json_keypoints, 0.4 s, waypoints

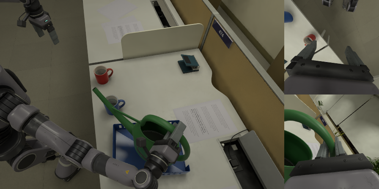R 306 -799 344, 100 -3 2, -3 -48 87, 23. L 401 -52 337, 0 0 -100, 0 100 0, 94. Camera 11 -828 925, 49 29 -82, 53 -85 1
{"right": {"points": [185.7, -794.9, 341.5, 306.3, -788.1, 324.8, 305.0, -808.9, 362.5]}, "left": {"points": [400.7, -51.7, 457.5, 400.7, 5.4, 337.5, 400.7, -108.6, 337.4]}}

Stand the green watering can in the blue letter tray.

{"right": {"points": [186.2, -794.7, 297.9, 306.3, -793.2, 290.1, 305.9, -803.4, 307.3]}, "left": {"points": [400.3, -50.7, 457.7, 400.4, 6.3, 337.7, 400.4, -107.7, 337.7]}}
